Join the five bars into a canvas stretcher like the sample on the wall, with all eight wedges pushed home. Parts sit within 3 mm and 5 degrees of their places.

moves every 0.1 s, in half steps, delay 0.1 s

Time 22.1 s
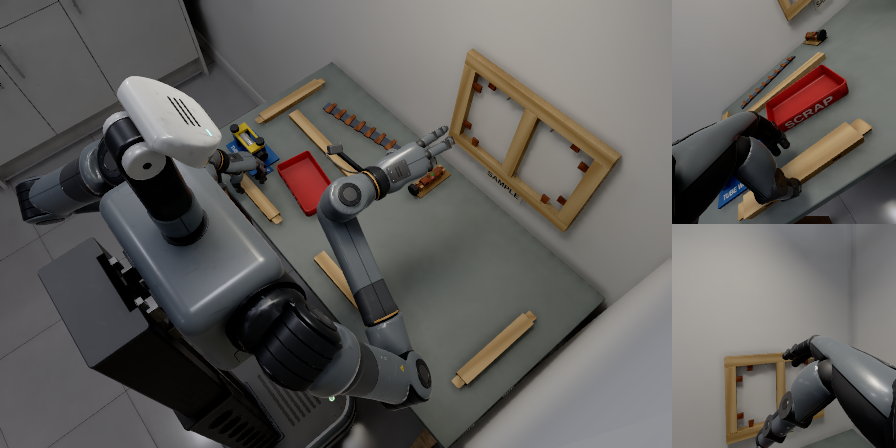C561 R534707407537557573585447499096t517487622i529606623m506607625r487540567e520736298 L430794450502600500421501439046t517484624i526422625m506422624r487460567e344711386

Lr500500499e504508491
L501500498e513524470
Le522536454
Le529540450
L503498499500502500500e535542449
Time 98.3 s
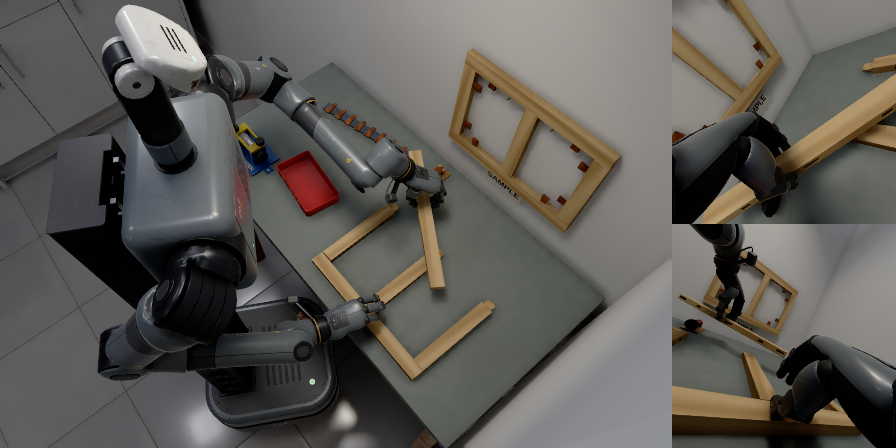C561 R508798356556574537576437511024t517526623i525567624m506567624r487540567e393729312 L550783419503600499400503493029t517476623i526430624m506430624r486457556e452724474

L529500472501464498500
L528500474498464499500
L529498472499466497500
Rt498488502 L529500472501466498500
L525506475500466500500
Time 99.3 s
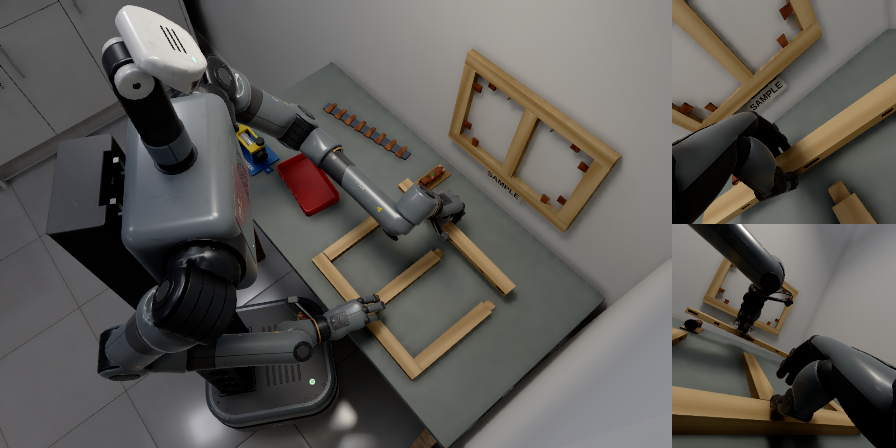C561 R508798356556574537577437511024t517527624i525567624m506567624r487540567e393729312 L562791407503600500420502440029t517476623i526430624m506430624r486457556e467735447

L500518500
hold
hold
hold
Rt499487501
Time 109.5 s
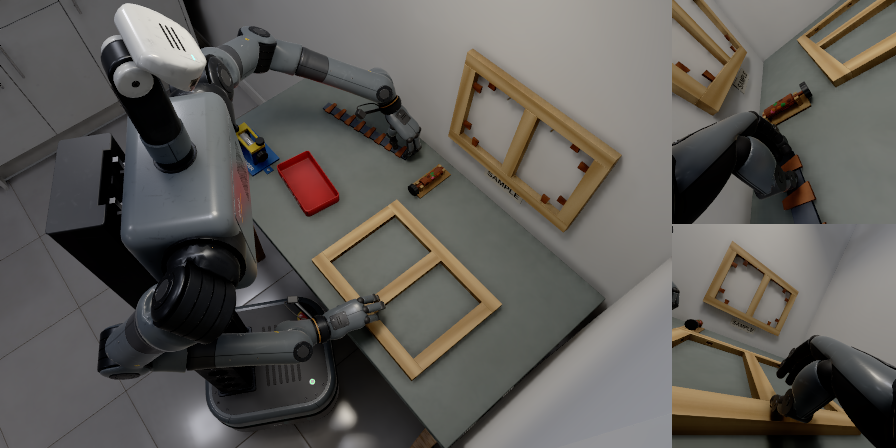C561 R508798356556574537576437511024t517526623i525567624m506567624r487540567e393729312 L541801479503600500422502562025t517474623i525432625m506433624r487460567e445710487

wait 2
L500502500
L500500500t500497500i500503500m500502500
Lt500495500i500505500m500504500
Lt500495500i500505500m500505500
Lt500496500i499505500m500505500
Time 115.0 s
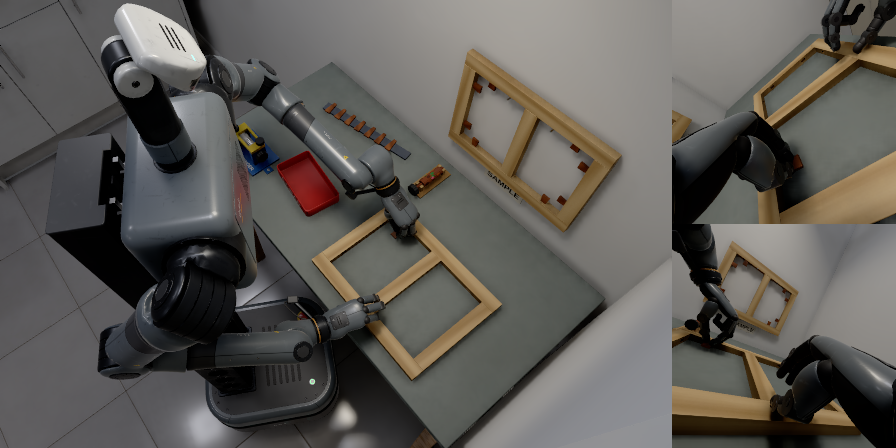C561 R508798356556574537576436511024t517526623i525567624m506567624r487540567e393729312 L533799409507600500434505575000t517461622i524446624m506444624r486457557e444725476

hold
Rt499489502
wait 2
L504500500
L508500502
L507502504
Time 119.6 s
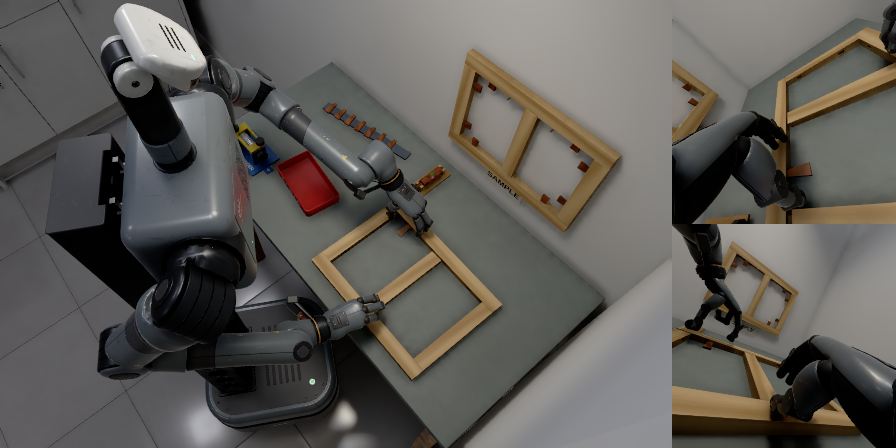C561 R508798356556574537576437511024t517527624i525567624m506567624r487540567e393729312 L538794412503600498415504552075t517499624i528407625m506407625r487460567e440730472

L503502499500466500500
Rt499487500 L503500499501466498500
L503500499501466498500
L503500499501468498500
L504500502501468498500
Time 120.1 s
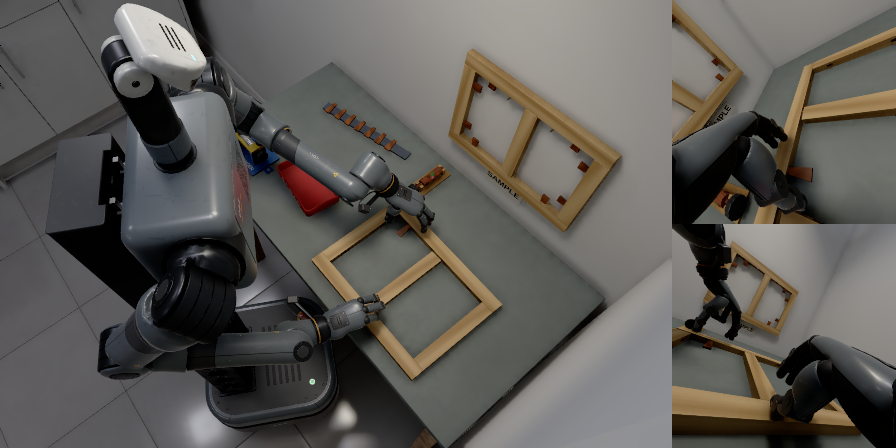C561 R508798356556574537576437511024t517526623i525567624m506567624r487540567e393729312 L538794412504600498402504521079t517501624i528406625m506406625r487460567e433739461

Rt498488502 L502500501501468498500
L503502499501466498500
L503500499501466498500
L503500499501468498500
L504500500501468498500
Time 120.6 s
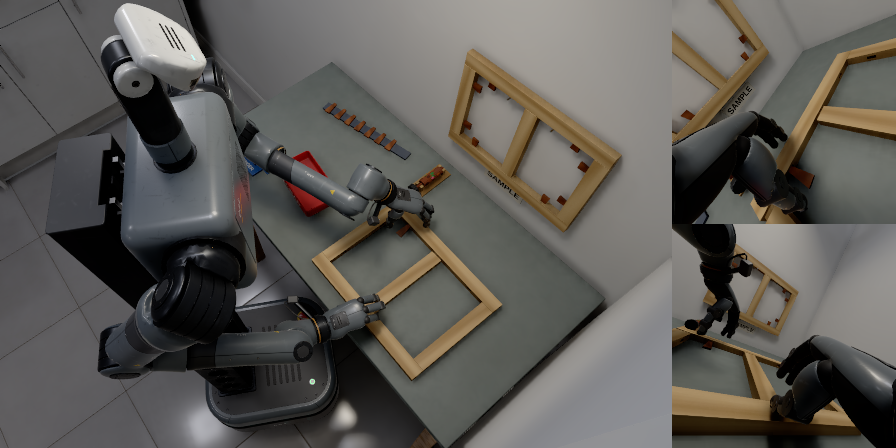C561 R508798356556574537576436511024t517526623i525567624m506567624r487540567e393729312 L539794413506600499401505489079t517501624i528406625m506406625r487460567e429744449

Rt499489502 L504502502501466498500
L502502501500466500500
L503500499501468498500
L503500499501468498500e510506469
L504500502501468498500e518504484
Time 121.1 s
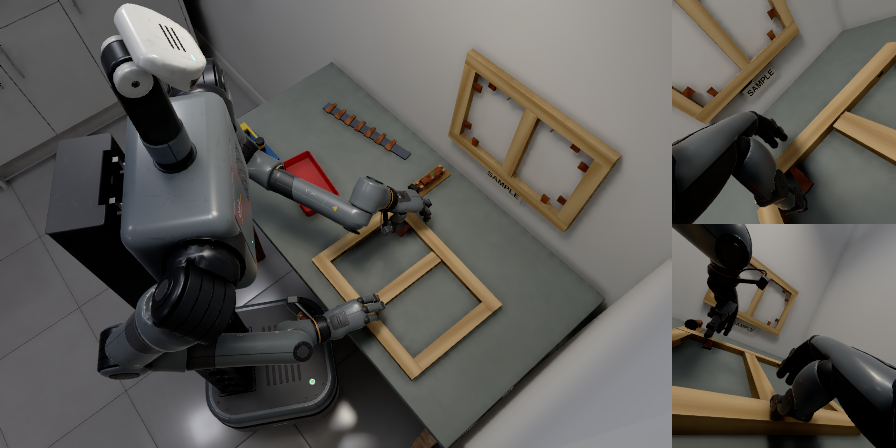C561 R508798356556574537576437511024t517527623i525567624m506567624r487540567e393729312 L539794413507600500409506459079t517501624i528406625m506406625r487460567e430748438

L504500502501470498500e522500494
Rt498488501 L502500501500482500500
L503500499500494500500
hold
hold
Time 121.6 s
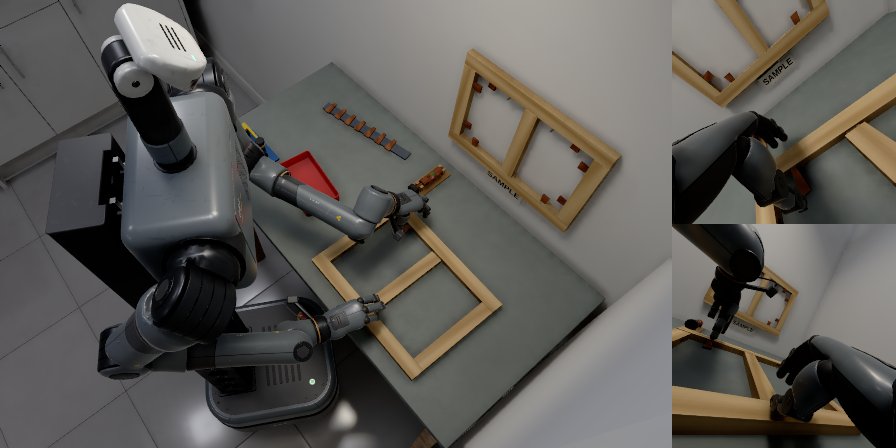C561 R508798356556574537576437511024t517527623i525567624m506567624r487540567e393729312 L540794413507600501420507441079t517501624i528406625m506406625r487460567e433748435

hold
hold
hold
L502502501
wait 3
L503510506t500502500i500498500m500498500
L504518509499502502500
L504522509t500501500
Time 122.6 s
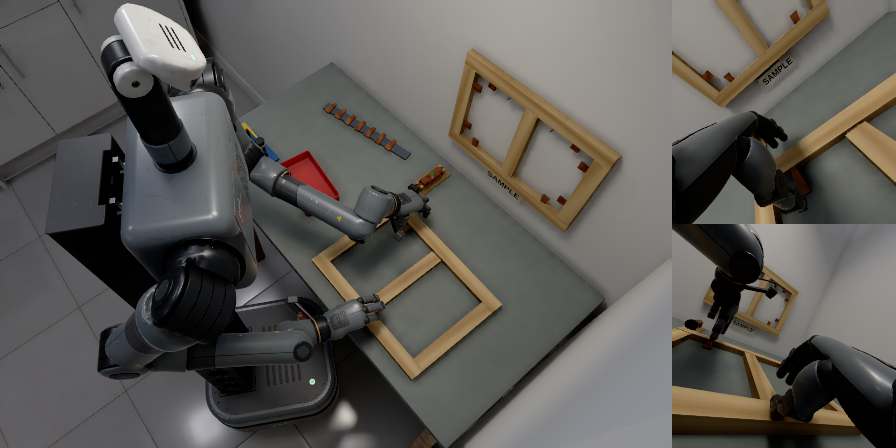C561 R508798356556574537576437511024t517527623i525567624m506567624r487540567e393729312 L540795414507600502420507441079t517502624i528405625m506406625r487460567e433748435

L503524506500502500500
L503526504
L500524500t500498500i500502500m500502500
L501516498t500493500i499508500m500508500
L501508498t500489500i499511500m500512500
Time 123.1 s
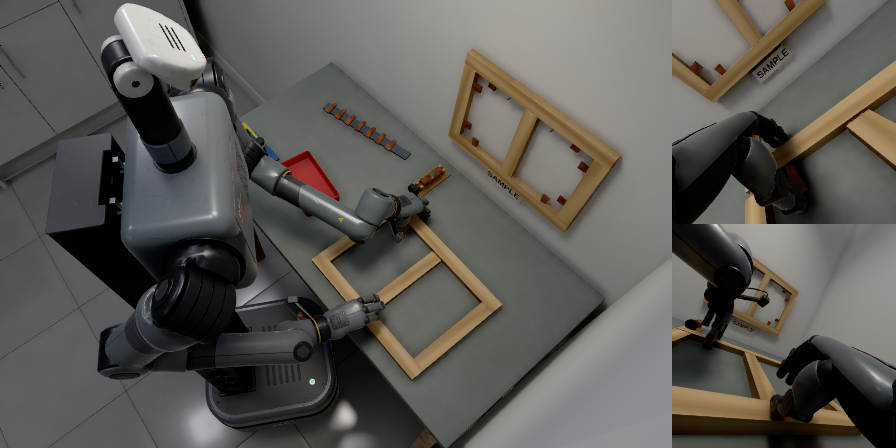C561 R508798356556574537576437511024t517527623i525567624m506567624r487540567e393729312 L541802416507600501419506442081t517502624i528405625m506404625r487460567e434748436

L502504501t500489500i499511500m500512500
L503504504t500496500i499506500m500504500
L504504505502500501500t501492500i500502500m500502499r500500499
L506504506t501479500i500507500m500507499r500500497
L506504506t503462494i499517498m500517496
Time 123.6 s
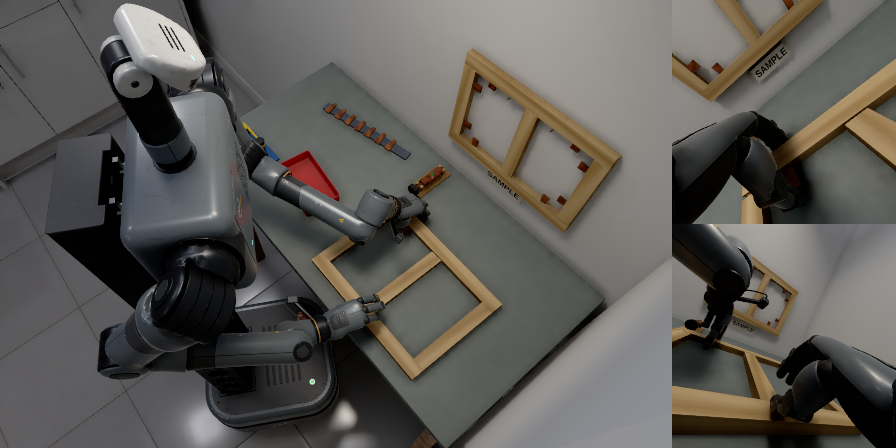C561 R508798356556574537576436511024t517527623i525567624m506567624r487540567e393729312 L541802416506600501419506442064t516496623i527416625m506415625r487460566e434748436

L506504506t503461491i498519497m500519495r500500497
L506504506t504463490i498521496m500520495r500500497
Lm500521495r500500497
Lt504463490r500500497
Rt498488502 Lt504464491i499519497m500519496r500500497
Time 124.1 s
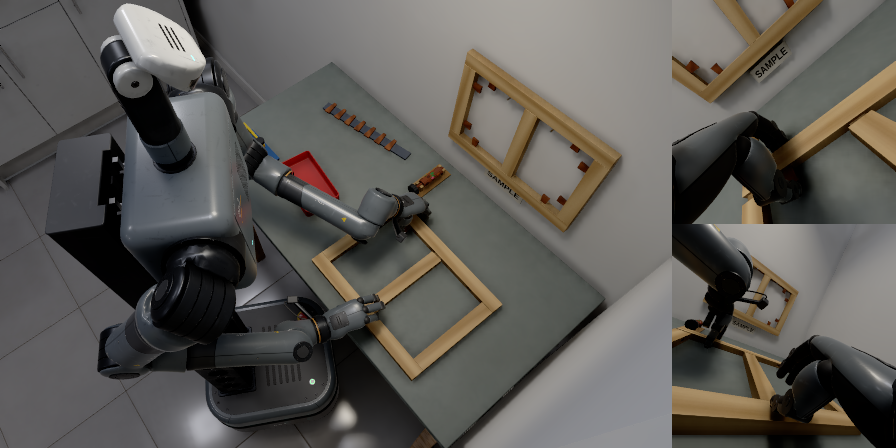C561 R508798356556574537576436511024t517527623i525567624m506567624r487540567e393729312 L542802416506600501419506442051t516487624i527420625m506420624r487460561e435748436

Lt504466492i499517497m500517496
Lt504468493i499516497m500516496r500499498
Rt498487501 L501504503t504471494i499515498m500515496r500499498
Lt503472495i499514498m500514497
Lt503473495i499513498r500499499
Lt503474495m500513497r500498499
hold
Lt503473495
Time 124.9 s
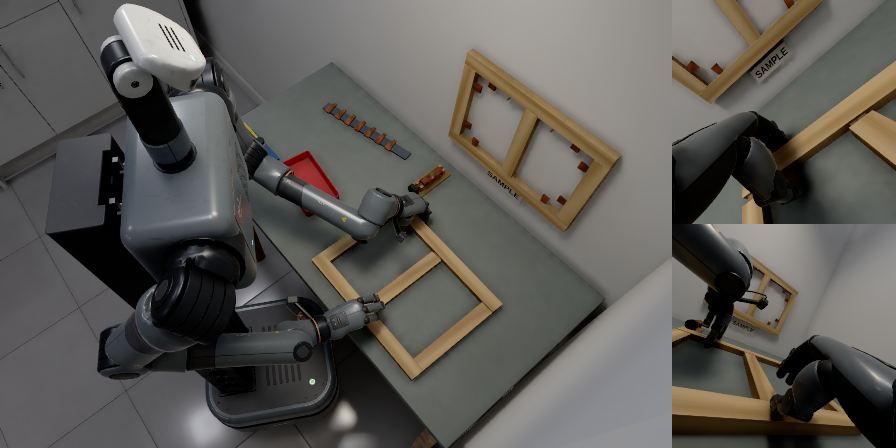C561 R508798356556574537576436511024t517526623i525567624m506567624r487540567e393729312 L542802417506600502419506442051t516488623i527421625m506421624r486457556e435748436

Lt504471495i499514498m500515497
Lt504469494i499515498m500515496
hold
hold
hold
Rt498487501
Lt504470494
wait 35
Rt498487500
hold
hold
hold
Rt498488502
hold
hold
Rt498489502
hold
hold
hold
hold
hold
hold
hold
hold
hold
hold
hold
hold
hold
hold
hold
hold
hold
hold
hold
hold
hold
hold
hold
hold
hold
hold
hold
hold
hold
hold
hold
Rt499489501
Rt499489501 Li499514498
Rt499489502
hold
Rt498489502 Lm500515496
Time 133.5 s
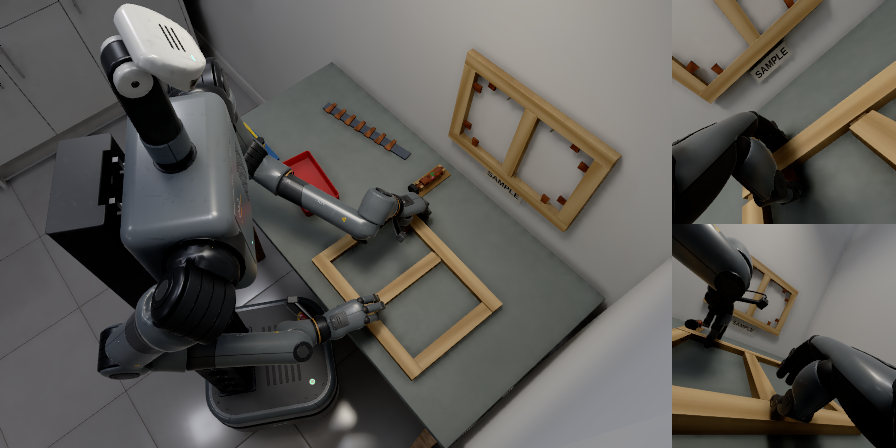C561 R508798356556574537576436511024t517527623i525567624m506567624r487540567e393729312 L542802417506600502419506442051t516488623i527421625m506421624r486457556e435748436

hold
hold
Rt498488501
hold
Lt504470494
hold
hold
Rt498487501
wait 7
Rt498487501
hold
hold
hold
hold
Li499514498
Li499514498
Li499514498
Li499514498
Li499514498
Li499514498
Li499514498
Li499514498
Li499514498
Li499514498
Li499514498
Li499514498
Li499514498
Li499514498
Li499514498
Li499514498
Li499514498
Li499514498
Li499514498
Li499514498
Li499514498
Li499514498
Li499514498
Li499514498
Rt498488501 Li499514498
Li499514498
Li499514498
Li499514498
Li499514498
Li499514498
Li499514498
Li499514498
Li499514498
L498504499i499514498
L495504497501498498500i499514498
L491504495500496500500i499514498m499516495
L490504493i499514498e496500503
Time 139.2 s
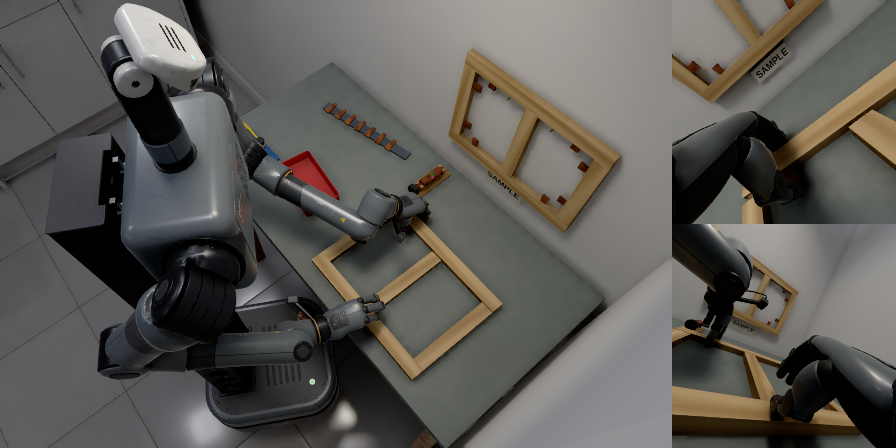C561 R508798356556574537576437511024t517526623i525567624m506567624r487540567e393729312 L542802416507600502419506442051t516488623i527420625m506421624r486457556e435748436

L494504494500498500500i499514498
Lt504471495i499514498m499515496
Lt502486499i500507500m500507499
Lt499500500i500499500m500500501
Lt500501500m500499500
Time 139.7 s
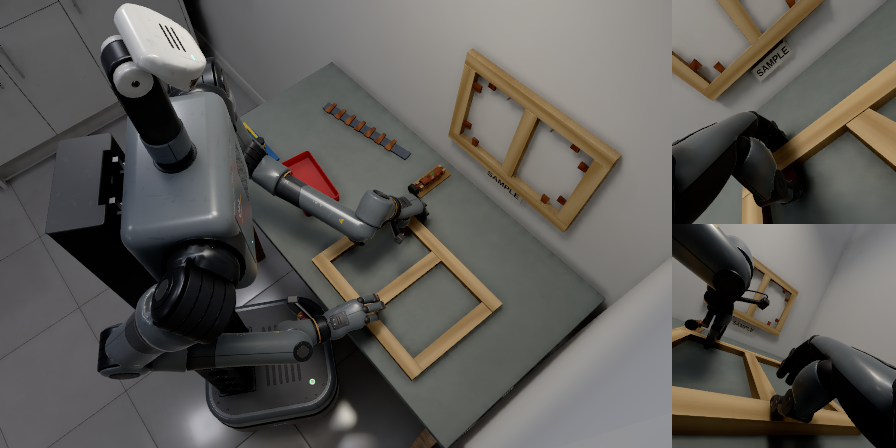C561 R508798356556574537576436511024t517526623i525567624m506567624r487540567e393729312 L541802416506600501420506441052t517488623i527420625m506420624r486457556e434748436

Lt500502500i500499500m500499500
Lt500502500i500499500m500499499
Lt500504500i500497500m500498500
Lt500504500i500497500m500497500
Lt500504500i500498500m500498500
Lt501508500i500497500m500496500r500502504
Rt499488501 Lm500498500r500503506
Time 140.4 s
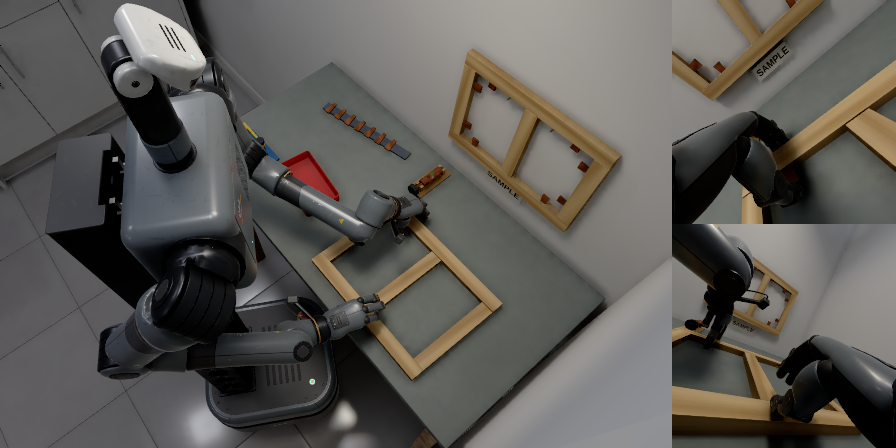C561 R508798356556574537576436511024t517526623i525567624m506567624r487540567e393729312 L541802416506600501420506441059t516491623i527415625m506416624r486457556e434748436

Lm500498500r500503507
Lr500501506
L498484499t500504500i500498500m500498500r500500504
L500452500t500503500i500500499m500501500r500500503
L501426507500504500500t500492500i499506500m500506500
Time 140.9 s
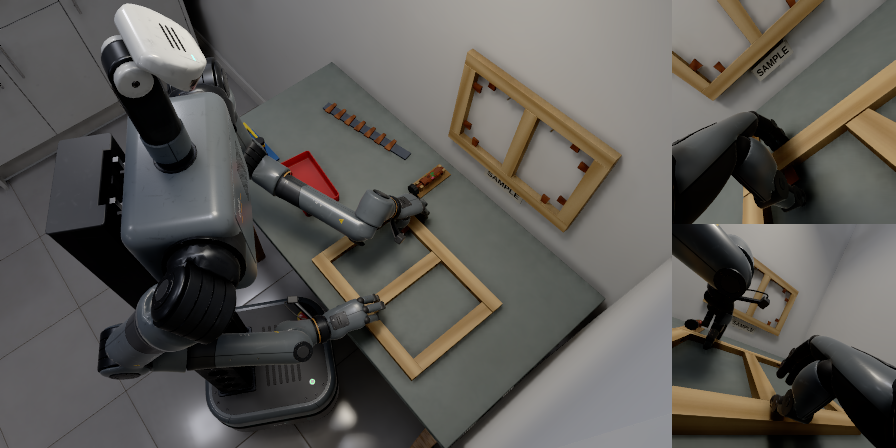C561 R508798356556574537576437511024t517526623i525567624m506567624r487540567e393729312 L541801415506600501420506441068t517497624i527413625m506413624r487460565e434748436

L498416520500512500500t500488500i499512500m500512500r500500501
Rt498489502 L497418535501518503500t500488500i499513500m500512500
L498422546501524503500t500489500i499512500m500512500e492488553
L496438554501528503500t500490500i500505500m500506500
L495464559501532503500t500490500i500505500m500505500
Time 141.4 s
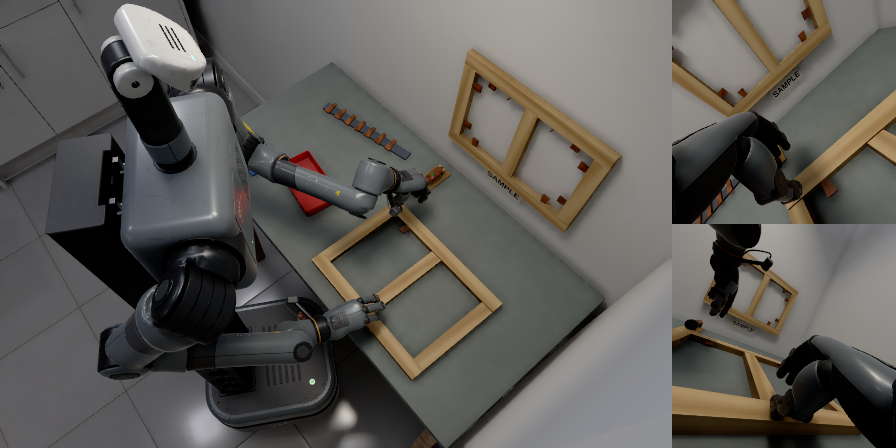C561 R508798356556574537576436511024t517527623i525567624m506567624r487540567e393729312 L540779423506600501413506452042t517485624i526427625m506426624r487460567e431746444

L494484562501534503500t500499500m500502500
L493496564499534502500t501487497i499510498m500509498r500499498
L494500565499534502500t500497500i500502500m500502500r500499500
Rt498488501 L494502565499534502500t500491498i500503499m500503499r500500499
L493502564498534504500t501483495i499507498m500507497r500500497
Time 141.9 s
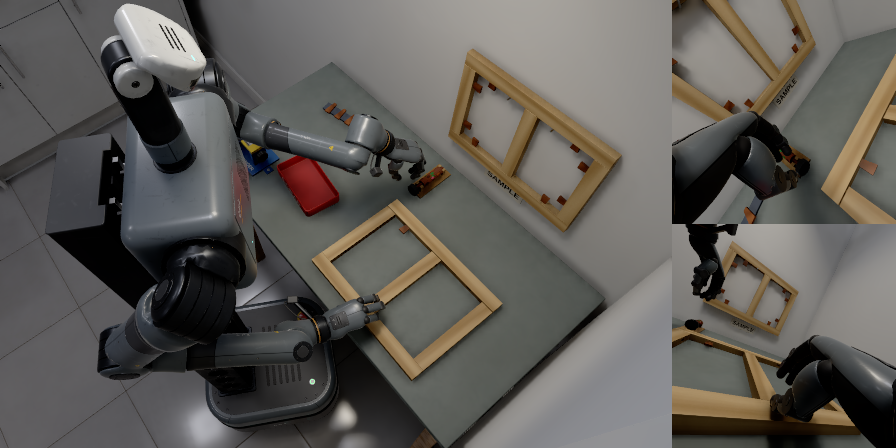C561 R508798356556574537576437511024t517527624i525567624m506567624r487540567e393729312 L538774440505600501402505482020t518472622i525436624m506435623r487459566e425739461

L492502566498536504500t500502501i500498501m500498501r500500501
L492502566499536502500r500500502e489442567
L492502566499534502500t499511503e494438562
L493500564499534502500
L494500565499534502500i500499500
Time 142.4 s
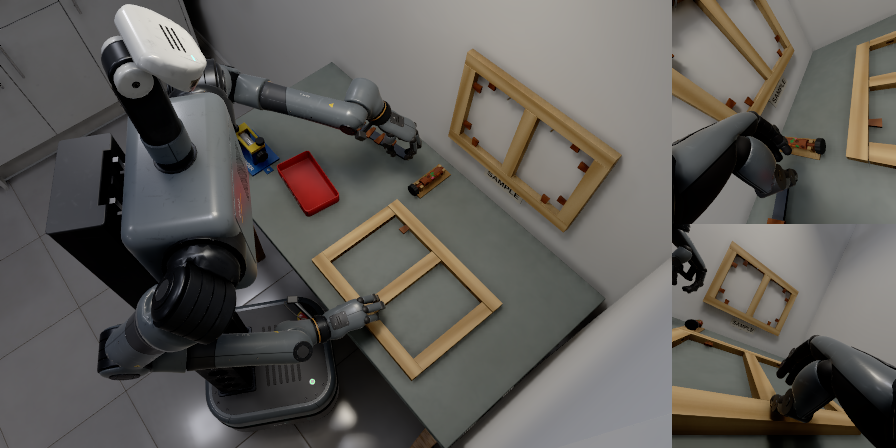C561 R508798356556574537576437511024t517527623i525567624m506567624r487540567e393729312 L535774458504600500401504515023t517472623i525433625m506433624r487459567e421724478

L493504564499534502500
Rt498488501 L492508561498534504500
L493524560497534501500
L493548555497530501500
L494568549499528502500
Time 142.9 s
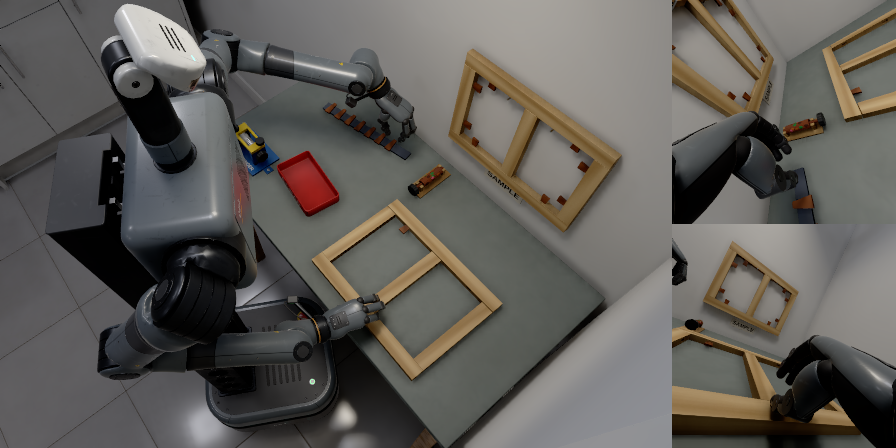C561 R508798356556574537576437511024t517527623i525567624m506567624r487540567e393729312 L533777476503600499411503546025t517474624i525432625m506433625r487459567e424711488

L495580543499526502500
L495572529500518500500
L498548512500508500500
L498526504
hold
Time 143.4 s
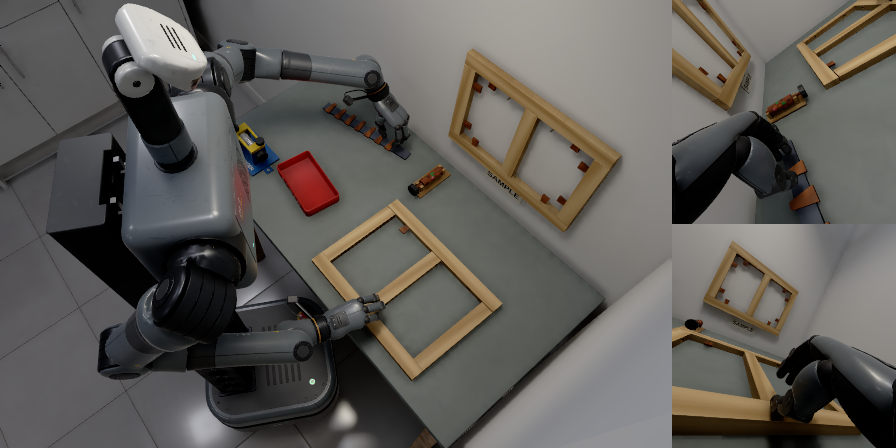C561 R508798356556574537577437511024t517526623i525567624m506567624r487540567e393729312 L532795486502600498421503562025t517474624i525432625m506433625r487459567e433717485

hold
hold
Rt499488502
hold
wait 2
L502514496501500498500
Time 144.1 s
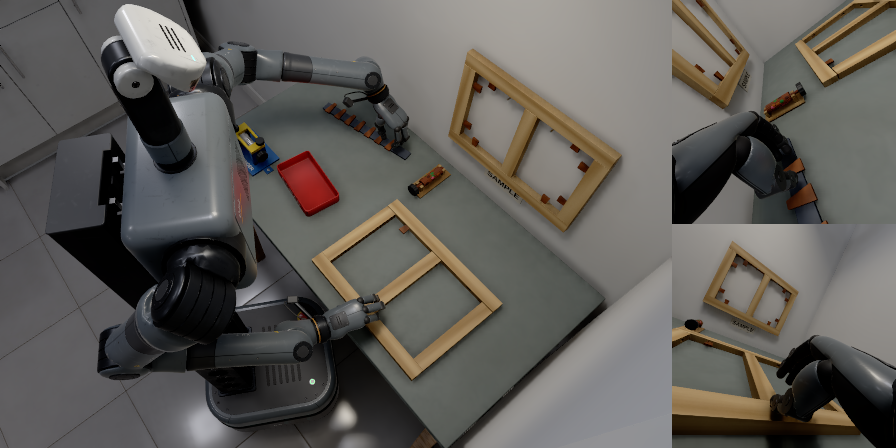C561 R508798356556574537576437511024t517527624i525567624m506567624r487540567e393729312 L532796485502600498421502562025t517474624i525432625m506433625r487459567e433717484

L503526495504498497500
Rt498487501 L502528496
L501522498
L501512498
hold
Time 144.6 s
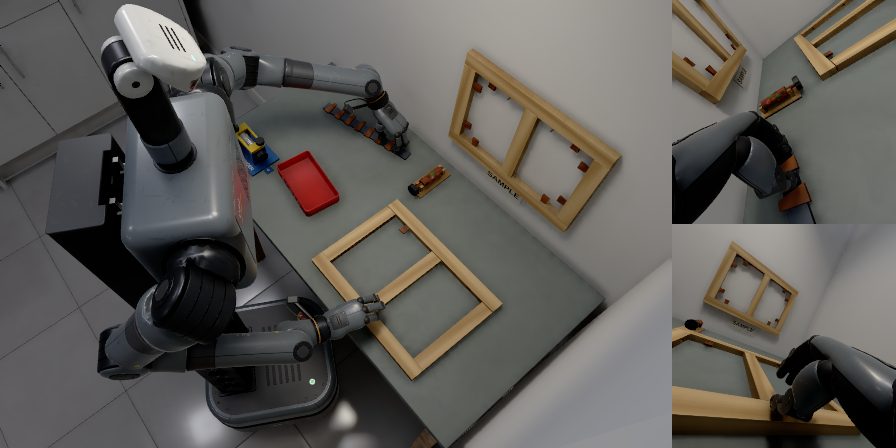C561 R508798356556574537576437511024t517527624i525567624m506567624r487540567e393729312 L532801485503600500421502561025t517474624i525433625m506433625r487459567e434720483

hold
L500502500
L500500500t500497500i500503500m500503500
Lt500495500i500505500m500505500
Lt500495500i499506500m500505500
Lt500495500i499506500m500505500
Rt498487501 Lt500496500i499506500m500505500
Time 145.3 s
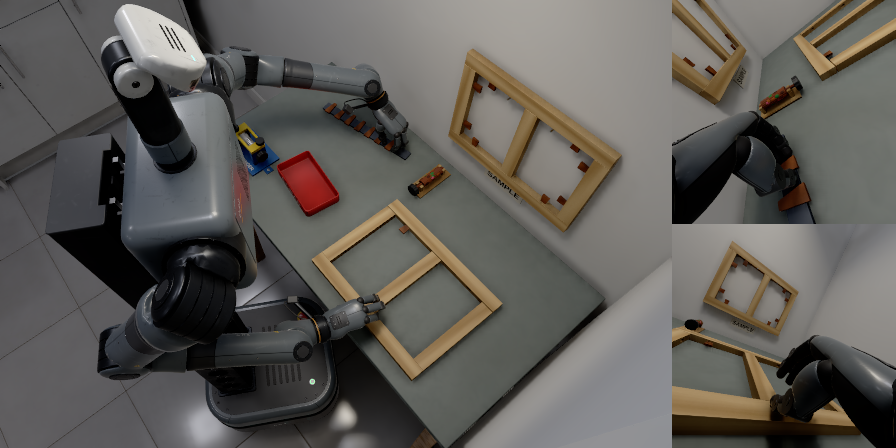C561 R508798356556574537576437511024t517527624i525567624m506567624r487540567e393729312 L532801485503600500421502561017t517470624i525437625m506437625r487459567e434720483

Lt500496500i499506500m500505500
Lt500501500i500501500m500505500
Lt501496499i500503499m500501499
Lt501491497i500504498m500502498r500500498
Lr500500497
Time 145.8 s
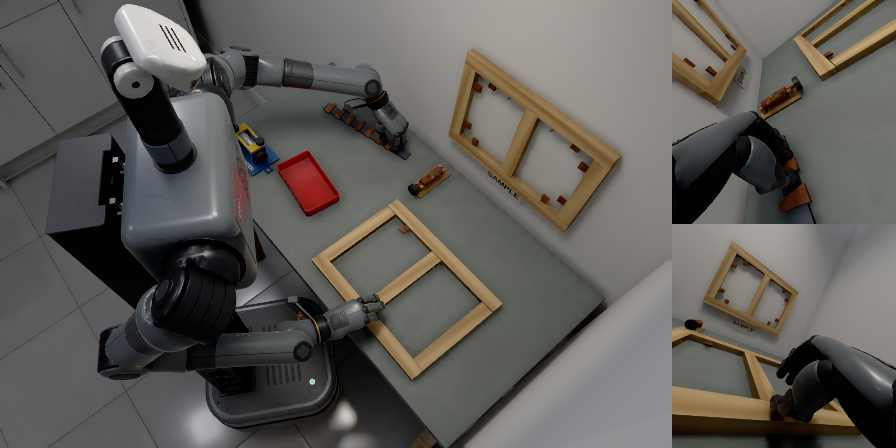C561 R508798356556574537576437511024t517527623i525567624m506567624r487540567e393729312 L532801485503600500421502561012t517470624i525441625m506442625r487459567e434719483

Li500505498m500502499
Lm500502499r500500497
Lr500500497
Lt500497500i500502500m500502500r500500497
Lt501496500i500502500r500500497
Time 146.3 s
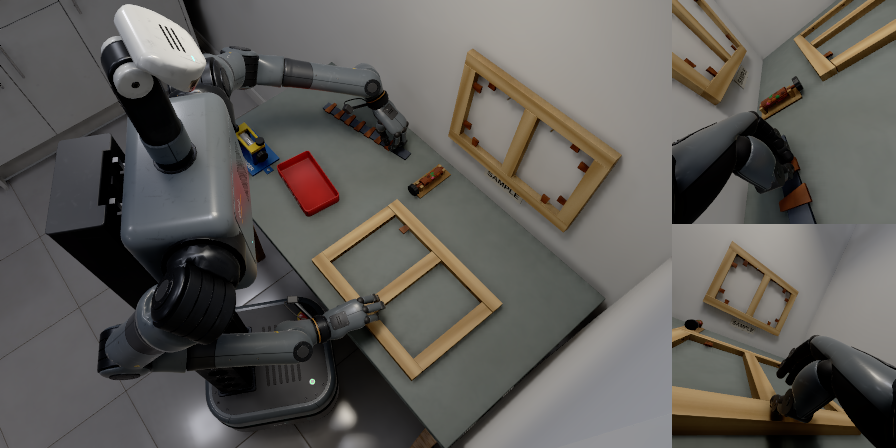C561 R508798356556574537576436511024t517526623i525567624m506567624r487540567e393729312 L532801485503600500421502561001t517462622i524446623m506444623r487459562e434719483

Lt501495499
L500504500t501494498i500502499m500502499r500499497
hold
L500502500r500499498
Lr500499499
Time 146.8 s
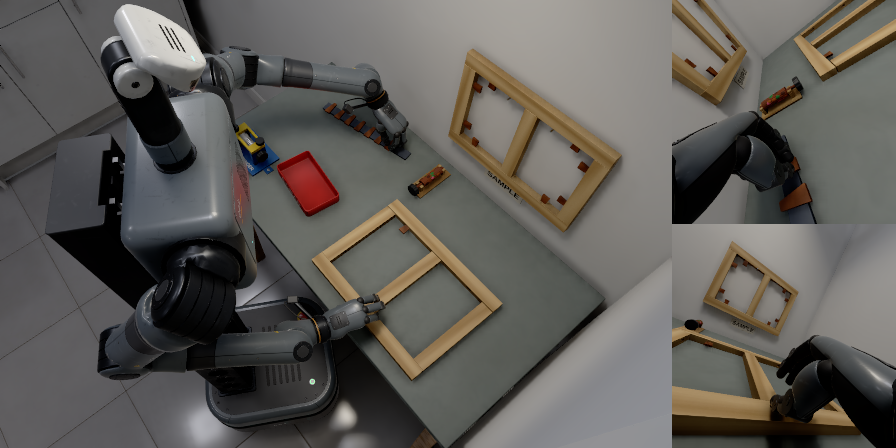C561 R508798356556574537576436511024t517526623i525567624m506567624r487540567e393729312 L532800485503600500421502561000t517462622i524446624m506444624r487458558e433719483

L500498500r500499499
L501490498
L503470499
L501454494500496500500
L501466473500484500500
L499486452502474501500
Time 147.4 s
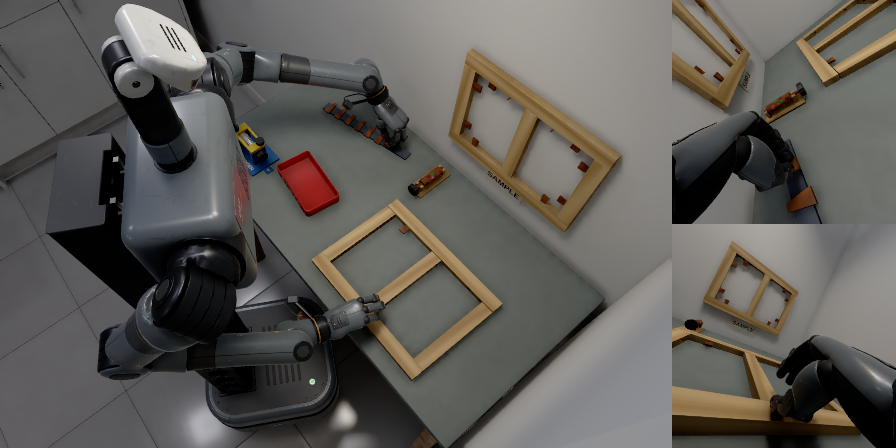C561 R508798356556574537576437511024t517526623i525567624m506567624r487540567e393729312 L532794484503600500420503560000t517462622i524446624m506444624r486457557e431717485

L498498436502468501500
L499502431501466498500
L498504428501464498500
L498504428501464498500
L500504429501464498500e471566432
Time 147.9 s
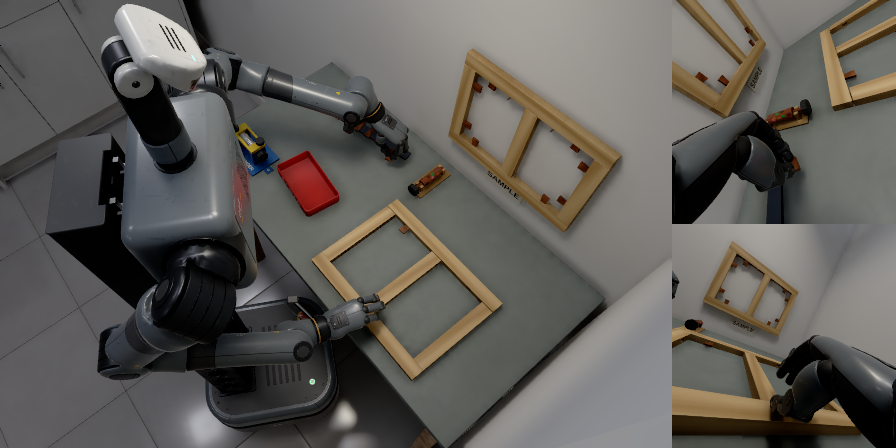C561 R508798356556574537576437511024t517526623i525567624m506567624r487540567e393729312 L531793468503600501406502534000t517462622i524446624m506444624r486457557e422721481

L499502431501464498500e477568421
L499502431503464499500
L498502433503466499500
L499502431503466499500
L499502431501466498500
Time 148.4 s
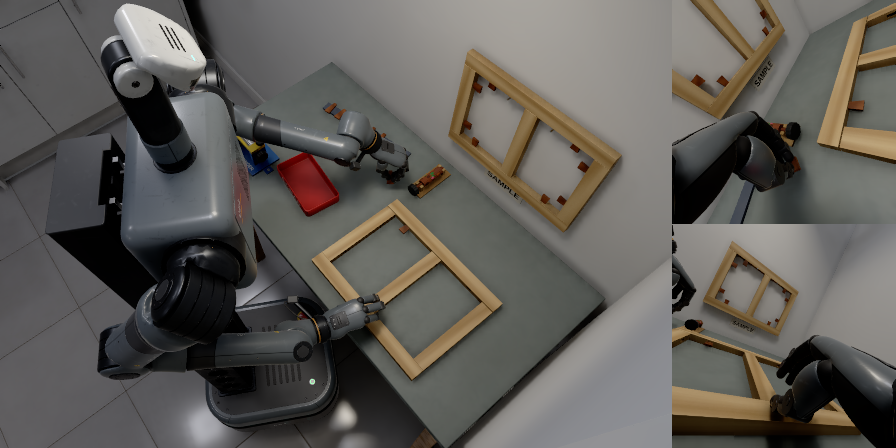C561 R508798356556574537576437511024t517526623i525567624m506567624r487540567e393729312 L530793448503600501400503501000t517461622i524446624m506444624r486457557e415738460

L500502432501466498500
Rt498488501 L498502433503466499500
L498502433503466499500
L498502433503464499500e512514436
L499502431501464498500e521508466
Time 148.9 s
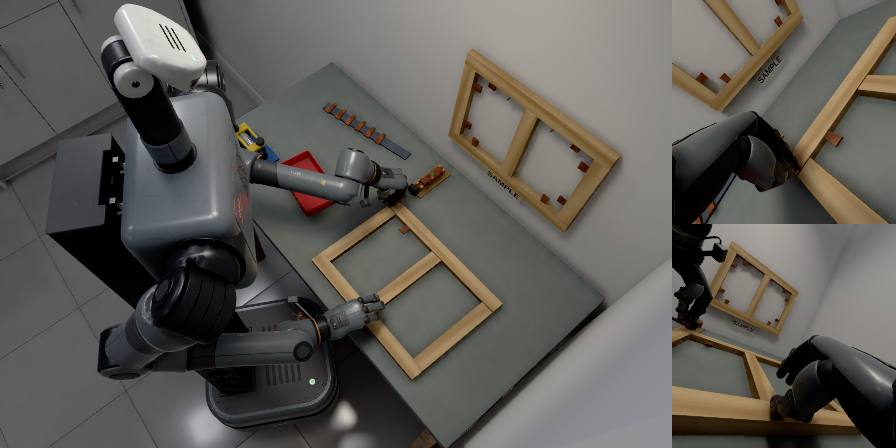C561 R508798356556574537576437511024t517526623i525567624m506567624r487540567e393729312 L529794430503600502405504468000t517461622i524446624m506444624r486457557e415747436

L499502434501466498500e527506483
L498502437501466498500e533506489
L497502442501468498500e538504493
L498510462500480500500e530502500
L500518484500492500500e518500505
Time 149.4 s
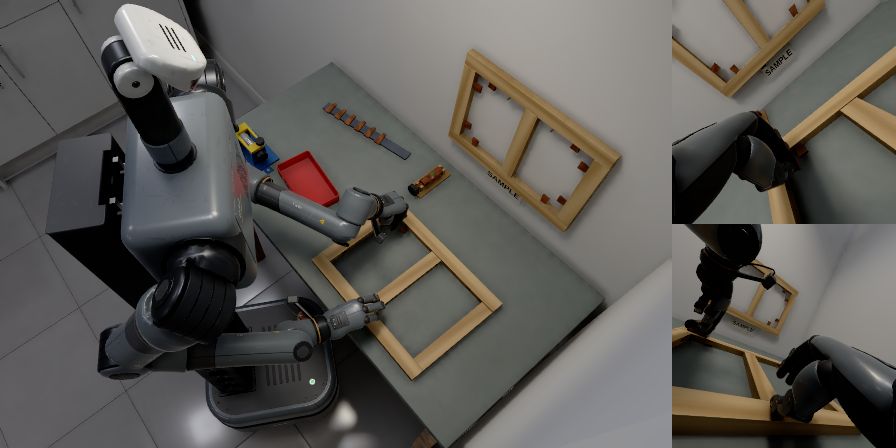C561 R508798356556574537576437511024t517526623i525567624m506567624r487540567e393729312 L528794411503600503421505439000t517461622i524446624m506444624r486457557e423749430

L499514497e506500506
hold
hold
hold
hold
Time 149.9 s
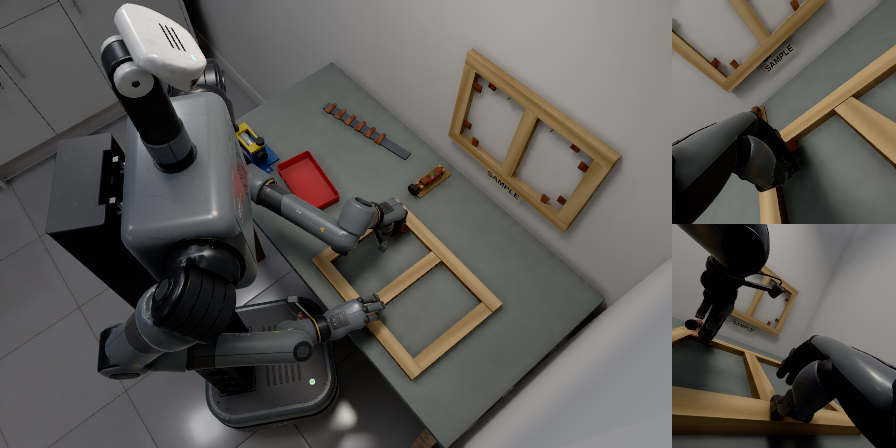C561 R508798356556574537576437511024t517526623i525567624m506567624r487540567e393729312 L528797409503600503423505436000t517461622i524446624m506444624r486457557e425749431

L500508504499500502500e505500507
L500516509498498504500e508498515
L501518507e508498518
L500516504499500502500e509498516
L501510503
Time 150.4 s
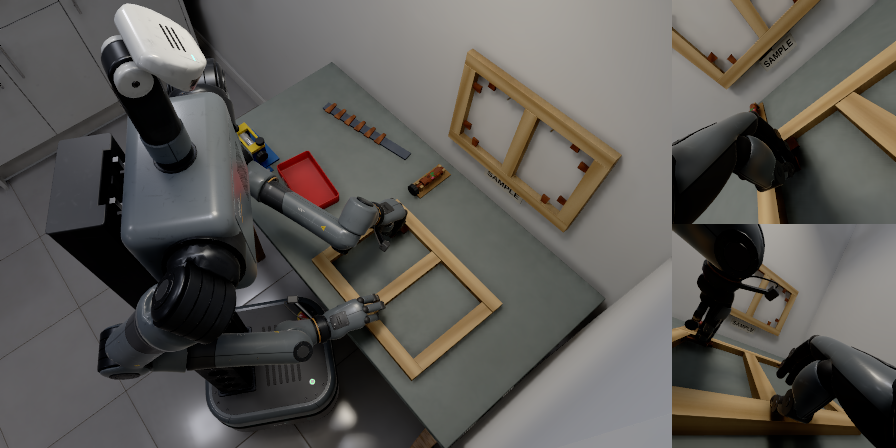C561 R508798356556574537576437511024t517526623i525567624m506567624r487540567e393729312 L528799410502600502424503435000t517461622i524446624m506444624r486457557e426748434

hold
hold
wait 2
L499500502
Rt498489502 L496502503
hold
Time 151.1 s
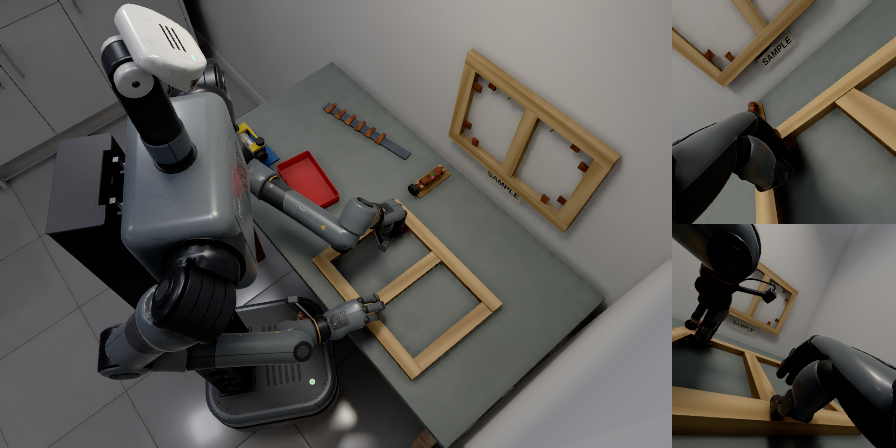C561 R508798356556574537576437511024t517526623i525567624m506567624r487540567e393729312 L528801411501600502423502436000t517461622i524446624m506444624r486457557e427748435

L499502502
L498502504
L498502504498500499500
Rt498488501 L498500504496500498500
L497500505495500497500
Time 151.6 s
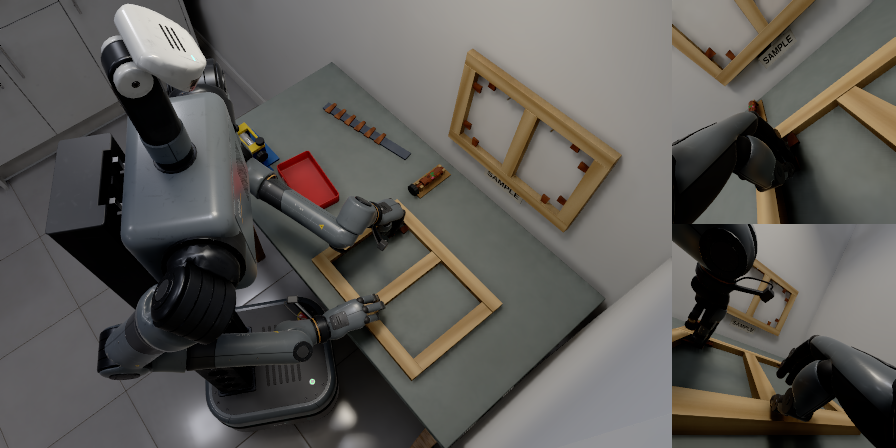C561 R508798356556574537577437511024t517527624i525567624m506567624r487540567e393729312 L527801411502600501423502436000t517461622i524446624m506444624r486457557e426748436

L497500505493500496500
Rt498487501 L497498505494500494500
hold
hold
hold
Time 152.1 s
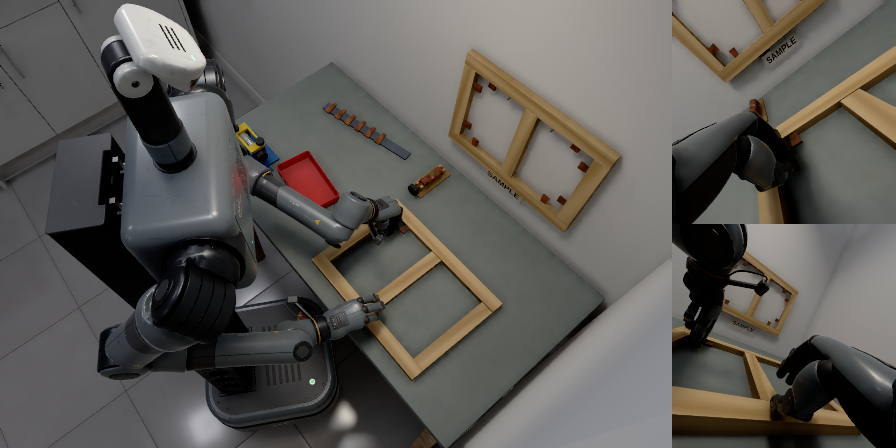C561 R508798356556574537576437511024t517527624i525567624m506567624r487540567e393729312 L526800412505600497423502436000t517461622i524446624m506444624r486457557e422747437

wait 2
L499500502500498500500
L498500504
L498500504
L500500504498498499500
Lt500498499i500500499m500501499r500501502
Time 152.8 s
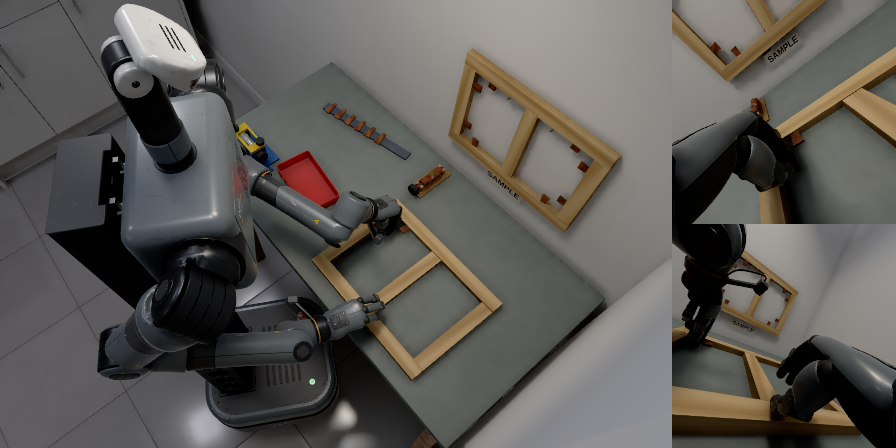C561 R508798356556574537576437511024t517527624i525567624m506567624r487540567e393729312 L526800413506600497424502435000t517461622i524446624m506444624r486457557e422747437

Lt500503501i500495501m500497501r500502506
Lt500507501i501493501m500494501r500501507
Lr500501506
Li500496501r500501505
Lt500503501i500497501m500498500
